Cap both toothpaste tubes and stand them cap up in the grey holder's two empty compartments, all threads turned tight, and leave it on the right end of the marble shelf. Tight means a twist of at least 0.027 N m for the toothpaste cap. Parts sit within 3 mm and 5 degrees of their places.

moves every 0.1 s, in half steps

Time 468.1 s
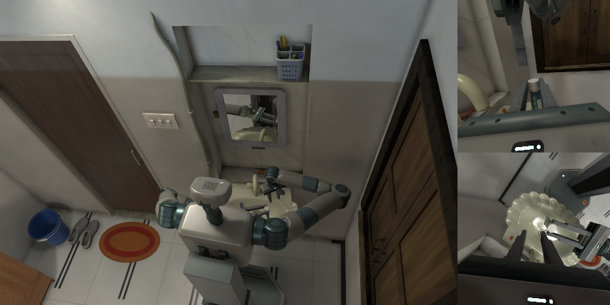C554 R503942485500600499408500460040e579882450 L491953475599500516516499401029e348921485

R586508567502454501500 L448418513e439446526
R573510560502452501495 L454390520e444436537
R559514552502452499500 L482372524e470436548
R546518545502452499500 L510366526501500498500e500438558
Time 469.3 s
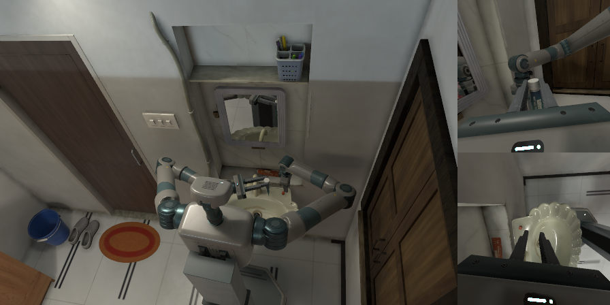C554 R521954506500600500467500406029e583877448 L495893488599500517517500401029e354884515

R495530518502452499500 L535366536501496498500e553376554
R495530518502454499500 L535366536501496498500e544374546
R493530519502454499500 L533364536501494498500e540374537
R495530518500454500500 L532366539500494500500e533368528
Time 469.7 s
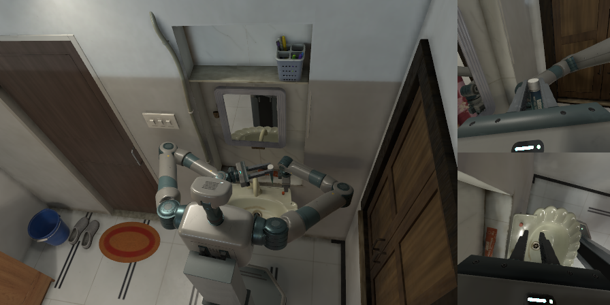C554 R521959509500600500494500400029e581879450 L502871495598500519519500402029e362863523

R493528519500452500500 L530364539500494500500e530370516
R495528518500452500500 L529366542500494500500
R495528518502452499500 L526364538500492500500
R495532518502454499500 L522364533500492500500
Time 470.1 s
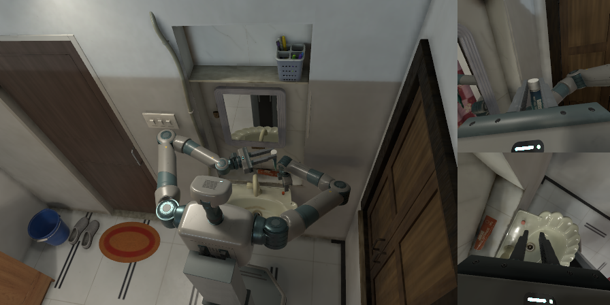C554 R520964513500600500522500402029e578879453 L507849502597500523523500403029e367840526

R492532517502454499500 L516360529500490500500
R493530519500454500500 L513358525501488498500
R495528518500452500500 L508358521501486498500
R493528519500452500500 L502358516501486498500e501368460
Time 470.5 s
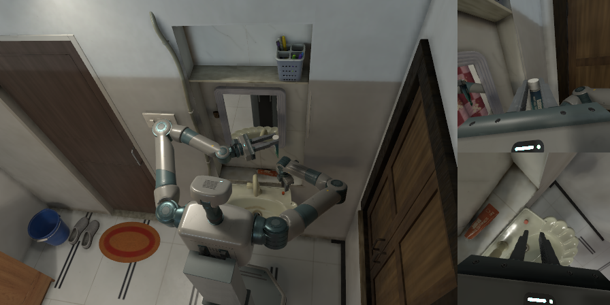C554 R519970516500600500547500412029e575880456 L510826507596500529529500404029e369818523

R495528518502452499500 L499356511500484500500e496364451
R495530518502454499500 L494354508500484500500e494366441
R495528518502454499500 L493354504500482500500
R495530518500454500500 L491354505500482500500
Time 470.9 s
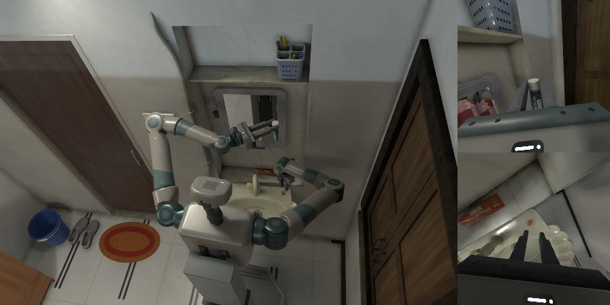C554 R518975519500600500569500428029e572882458 L510802509593500537537500407029e369795514

R493530519500452500500 L491356505500482500500
R495528520500454500500 L491356505500482500500
R495526518502458499500 L491356505501484498500
R496522514502464499500 L490358503501484498500
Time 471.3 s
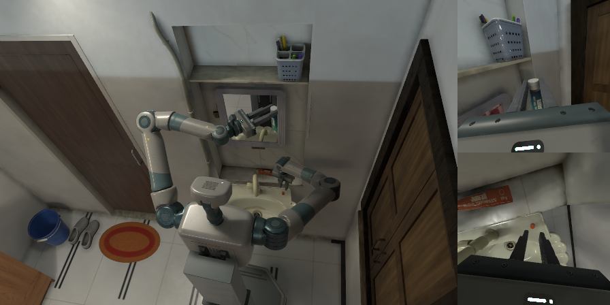C554 R518981523500600500586500449029e569883461 L509779510589500547547500411029e368776501

R496514507502476499500 L492374502501486498500
L492394500500486500500
L494432500
hold
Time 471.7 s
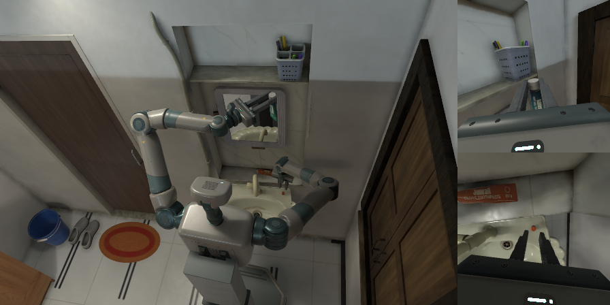C554 R517983524500600500591500459029e567884462 L508760511585500553553500415029e368765490

hold
hold
hold
hold
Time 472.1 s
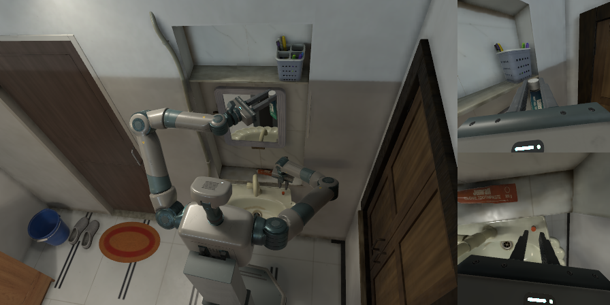C554 R517983524500600500591500458029e567884462 L508759512584500554554500416029e368764490

hold
hold
hold
hold
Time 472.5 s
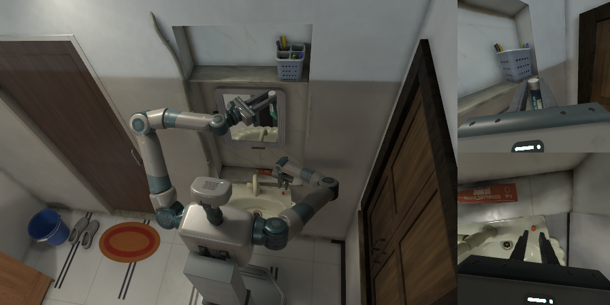C554 R517983524500600500591500458029e568884462 L508759511584500554554500416029e368764490

L495498497
hold
hold
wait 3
L492468500505500495500
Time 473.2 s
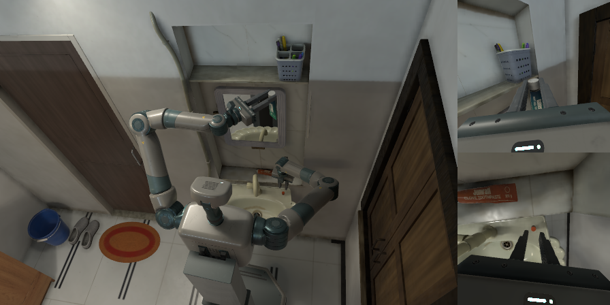C554 R517983524500600500591500458029e567884462 L508759511584500554554500416029e367764490

L487436504509498489500
L479402506512496484500
L476384505515496481500
L474376505515496481500
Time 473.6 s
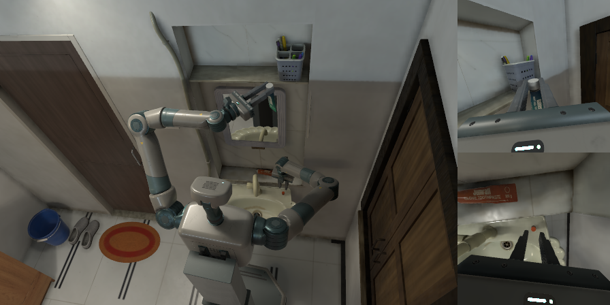C554 R517983524500600500591500458029e567884462 L506747512583491555555501416029e366763488

L474374505517496479500
L473374508517496479500
L474374510519494478500
L474374510519494478500
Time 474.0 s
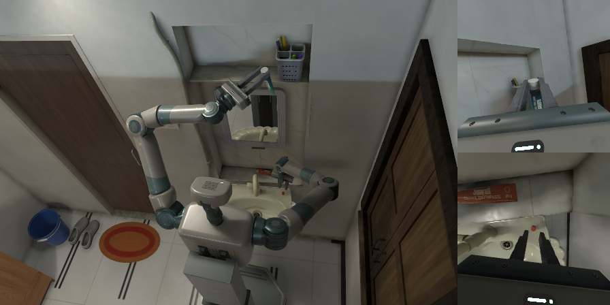C554 R517983524500600500591500458029e567884462 L502726514580476555557502418029e366762487

L476376509519494478500
L480376510519496478500
L488382516517496479500e532498503
L513410532515496481500e552508516
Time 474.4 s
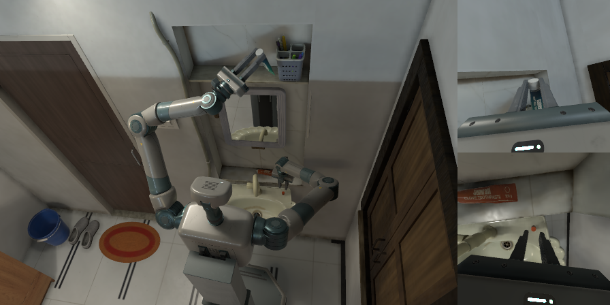C554 R517983524500600500591500458029e567884462 L499705517575462554560503420029e369760486

L538442547512498484500e573518529
L563478559509498487500
R500498500 L573498565505500490500
L576510562505500495500
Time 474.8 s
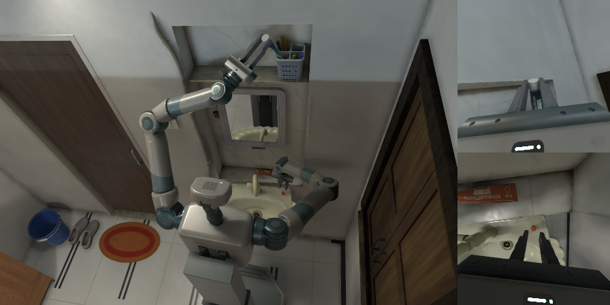C554 R517983524500600500591500458029e567884462 L507699526571453553561503421029e381763490

L570510557505500495500
L564508550
L554506545503500497500
L544504537
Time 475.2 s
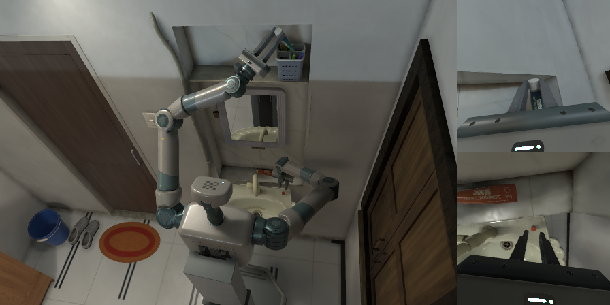C554 R517983524500600500591500458029e568884462 L520700536570451552561503421029e395768495

L534504530500500500500
L528508525493500506500
L523512523487500514500
L522510519483500521500
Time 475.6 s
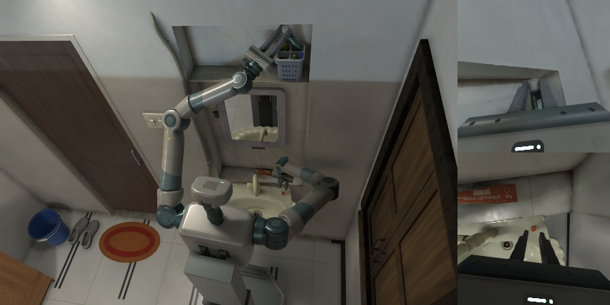C554 R518983524500600500591500458029e568884462 L526702541571454553561503421029e401769494

L521506517480498524500
L519500515481498522500e534450430
L519498515483498520500e544466444
L518498518483500520500e553488466
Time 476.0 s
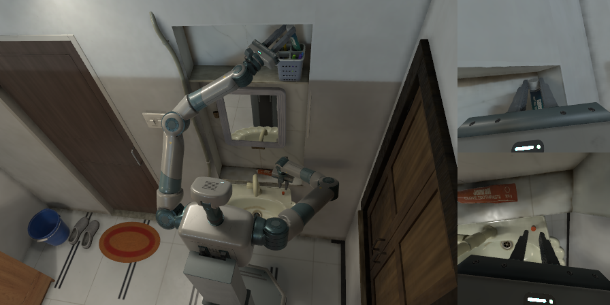C554 R517982524500600500591500458029e568884462 L530703544576470557561503421029e405760482

L520502519483500520500e566510485
L521510521481500522500e576526497
L522522519481500522500
L521534515483500521500
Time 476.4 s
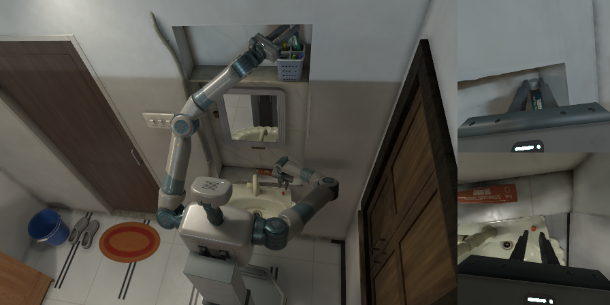C554 R517983524500600500591500458029e567884462 L534705549579486560561502421029e416762480

L518548512485500519500
L513556509487500514500
L506562507491500511500
L502564506494500508500
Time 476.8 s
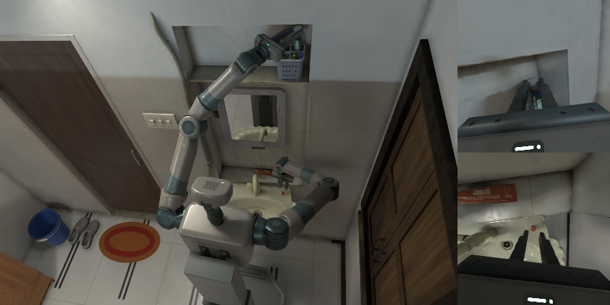C554 R518983524500600500591501458029e568884462 L538713551580498560560501420029e421765481

L500566506495500505500
L501564504495500505500e481510522
L504562501495502505500e485508519
L504550499495500505500
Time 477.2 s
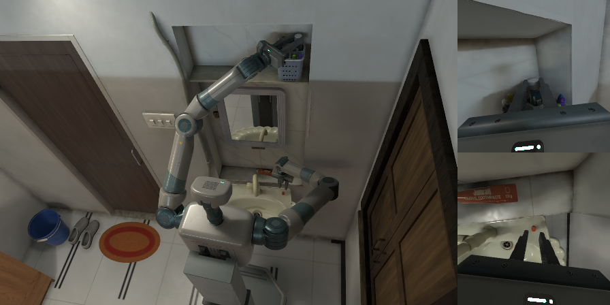C554 R517983524500600500591500458029e568884462 L539724553580502560560501420029e416765484

L501530498
L497512497499500502500
hold
hold
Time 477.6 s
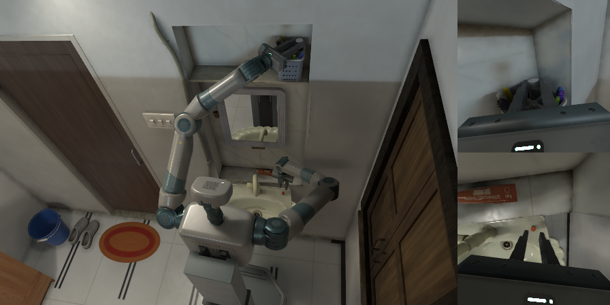C554 R518982524500600500591501458029e568884462 L540729553580505560560501420029e416765485

hold
hold
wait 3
L493498496
hold
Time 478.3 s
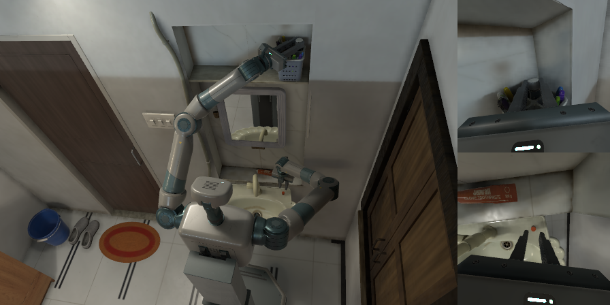C554 R517983524500600500591500458029e568884462 L540729553580505560560501420029e415765485

hold
L493496496
hold
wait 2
L495500495
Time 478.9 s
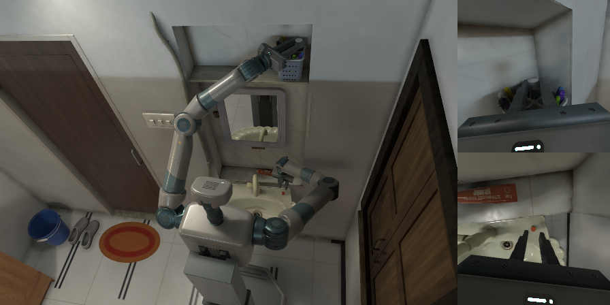C554 R517983524500600500591500458029e568884462 L540728553580505560560501420029e415765485

L493502496
L493504498
L493506498
hold
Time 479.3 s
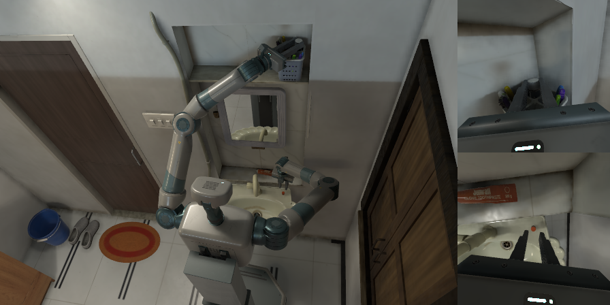C554 R517983524500600500591500458029e568884462 L539729553580505560560501420029e414765485

hold
L496500495
L496502495500500500510
L496502495500500500506
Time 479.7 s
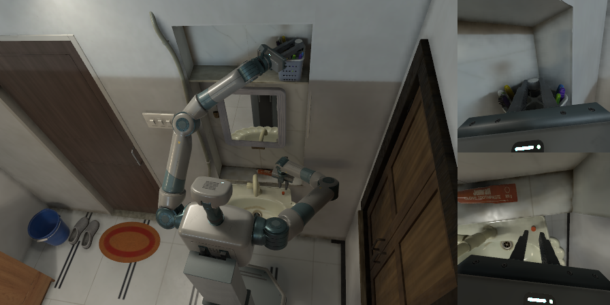C554 R517982524500600500591500458029e568884462 L539730553580505560560501420030e414765485

hold
L495498497
hold
hold
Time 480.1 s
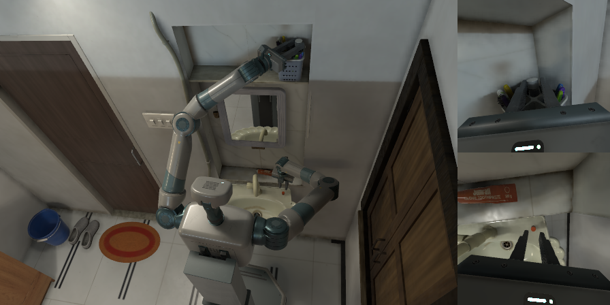C554 R517983524500600500591500458029e568884462 L540730553580505560560501420035e414765485

hold
R498520499 L490498495
R497544497 L483496490
R497568497 L462490477
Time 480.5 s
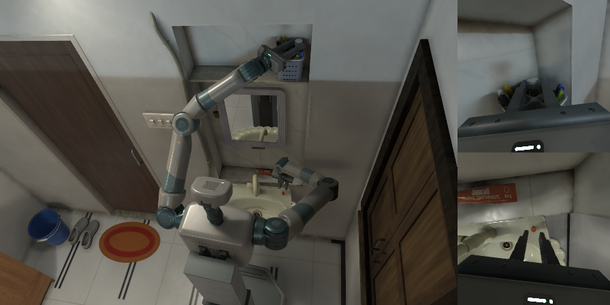C554 R517985524500600500591501458029e567885462 L539730552580505560560501420035e413765486

R497574497 L441486461
R497564497 L416484441
R497552497 L400486427e385462483
R498538499 L389490417e374462476
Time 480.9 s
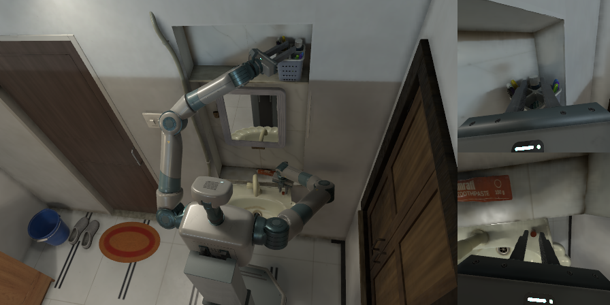C554 R517997524500600500591500458029e563891462 L528728545580504560560501420035e398759484

R498530499 L388500413e373468472
R498518499 L398526413e378478474
R499508498499500498495 L412554417497500503500e390488479
L435588425495500505500e411498486
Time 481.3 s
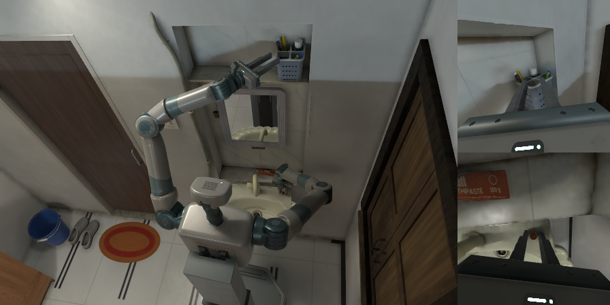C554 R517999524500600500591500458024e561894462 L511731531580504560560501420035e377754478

R499498498500500500495 L454610434493498506500e432504496
L468624438493498506500e451508504
R499498498500500500495 L473628441493498506500e463512509
L476632445491498507500e472514512
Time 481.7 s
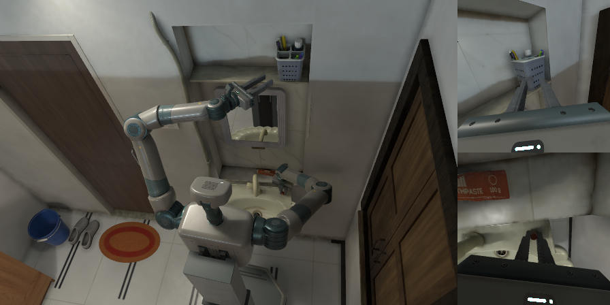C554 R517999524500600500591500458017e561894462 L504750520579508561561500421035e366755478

R499498498500500500495 L475634449488496508500
L477636455484494509500
L478638460480492510500
L484642465474490512500
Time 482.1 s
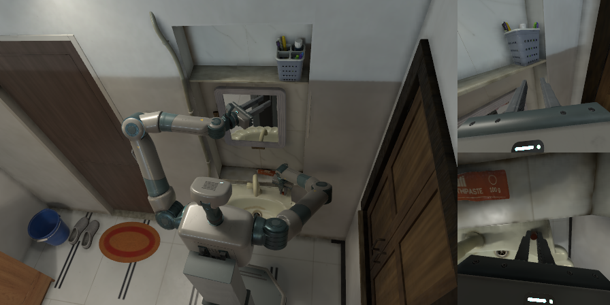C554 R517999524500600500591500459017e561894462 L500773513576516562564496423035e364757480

R499494498 L485644471470488511500
R499472496 L488648479464484512500e538506518
R503446489500498500500 L489648484462482511500e545508520
R520430476500488500500 L490646488460482512500e550510523
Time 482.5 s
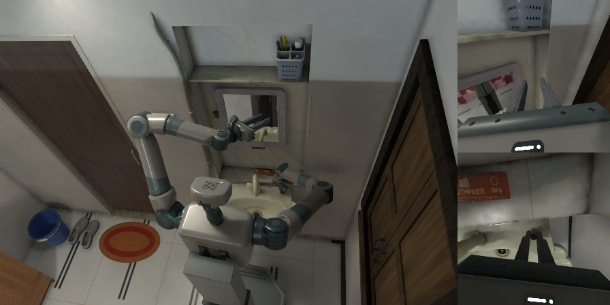C554 R517998523500600500591500459017e563892462 L498798509570533564570486430035e370758482

R541432461500476500500 L492646488458482512500
R560452449500464500500 L492646488456480515500
R568470447500458500500 L492644488456480515500
R571484444498456501500 L493642490458480512500
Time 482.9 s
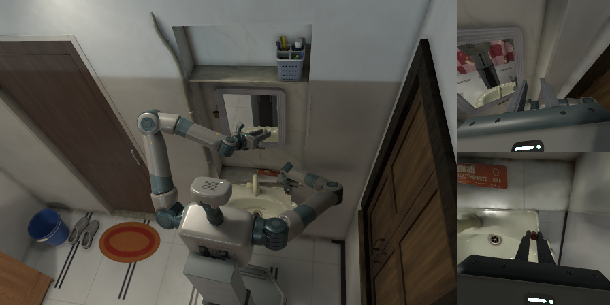C554 R526989516500600501597500475017e573885456 L497822508560553560579476443035e379761488

R572486446498456499500 L492640494457478510500e553542547
R573486448498458499500 L491636496459474508500e555546547
R572486446499458498500 L489630499460472505540e556548544
R571488444500458500500 L492624500463468502540
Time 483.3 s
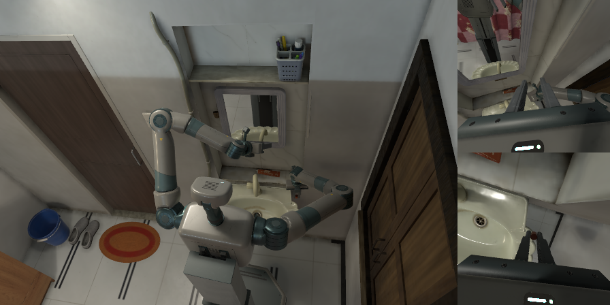C554 R538987508500600500600500500017e582880447 L497846507549569553587468461036e388768495

R570488447500458500500 L492618502467466501540
R562488453500462500500 L495612505468464499513
R551490460500468500500 L494606508470462498500
R530492475 L495600512472460496500
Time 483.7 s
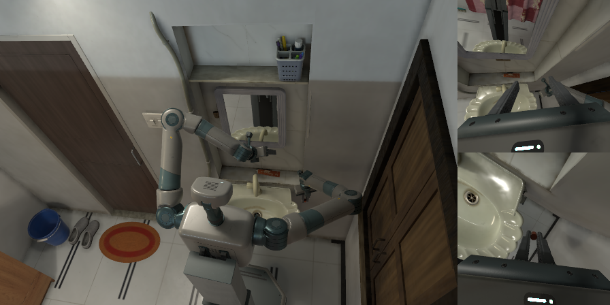C554 R549985500500600500597500522017e590876438 L496865509539579548592463486080e397777502

L495596512474460495500e545558533
R501496496e499496504 L496592514476460495500
Re498496507 L496588514476460496500
L496586516478458496500
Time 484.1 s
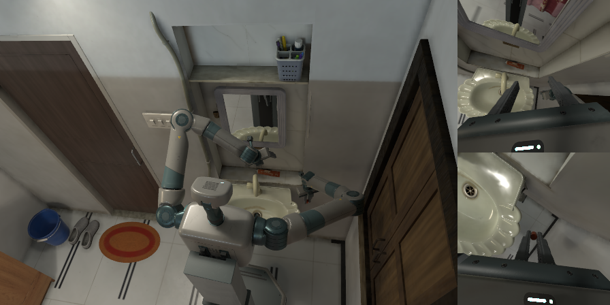C554 R551985498500600500597500526017e591874436 L496881511530585544591461514080e404786507

R498498499500498500500 L498584513478458496500
L498584515479458493500
R498498499 L499584513479458493500
L498586513477456494500
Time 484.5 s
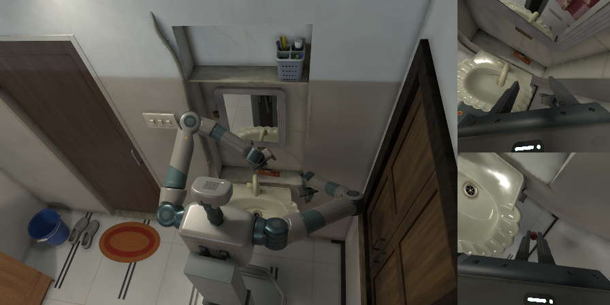C554 R551985498500600500596500527017e591874436 L496896514522589539583462540080e409797512

L498586513477456494500e524572524
L498588515478456496500
L500592515480458495530
L500600515480458495500
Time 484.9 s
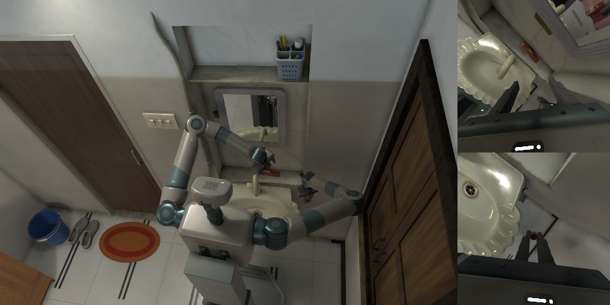C554 R551985498500600500596500527017e591874436 L496911517515594532568467565094e413809516

L501606516480458495500
L499616519482456497500e527596515
L497624520484456501500
L497632520486458502500
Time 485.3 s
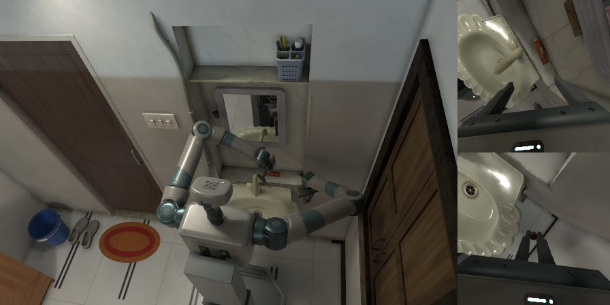C554 R551985498500600500596500527017e591874436 L497930520510597524549474583110e417825519

L498636521488462503500
L498636521491468505500e538614495
L498636521494470508500e544612485
Re497502505 L496634524496474507500e546610479
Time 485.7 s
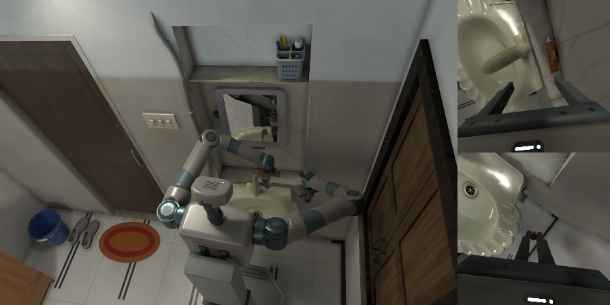C554 R551985498500600500596500527017e591874436 L497953524502598519531482593110e422843519

L494632529498476509500e540610474
L488612545500480506500e519612478
L476594561499484504500e499608484
L466566578501490502500e485586492
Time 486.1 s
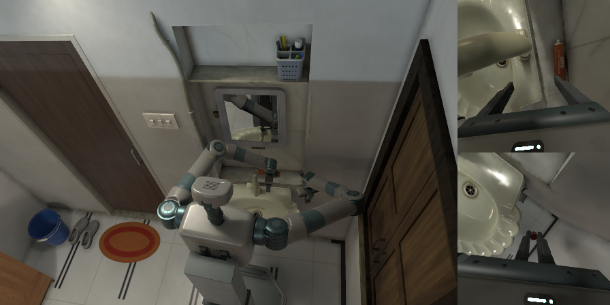C554 R552985498500600500596500527017e591874436 L496974530495598517520484597110e427862515

L461542588
L460526586
L464518577
L475510551
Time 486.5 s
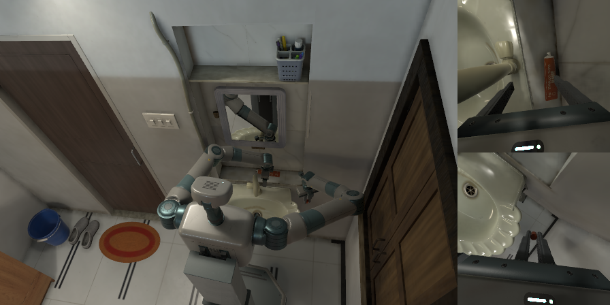C554 R551985498500600500596500527017e591874436 L490980545494598517518485597110e423869515

hold
hold
hold
hold
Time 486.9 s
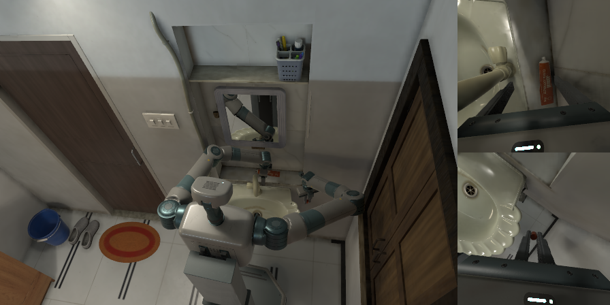C554 R551985498500600500596500527017e591874436 L488981548494598517518484597110e422870516

L498498499500500500500
hold
L498498499
R496496499
hold
